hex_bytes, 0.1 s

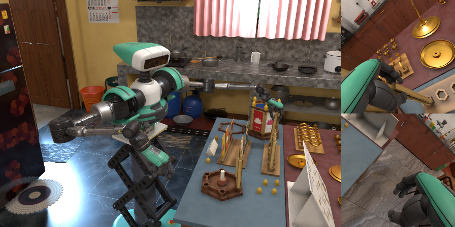R -51 700 990, -1 100 0, 95 0 -31, 34, tips 15 22 124, 24 71 125, 6 72 125, -10 40 66, -21 39 60. L 647 806 1732, 5 100 2, -97 4 24, 17, tips 16 -30 124, 21 -65 126, 4 -60 127, -10 -41 66, -22 -39 60. Base. Camera 1031, -1 40 92, 100 2 0

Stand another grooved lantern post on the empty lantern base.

800800800800800800A3880080080080080080080080080080080080080080080082080A732800800800F9B800800800800800800800800800800800800800800800800800800
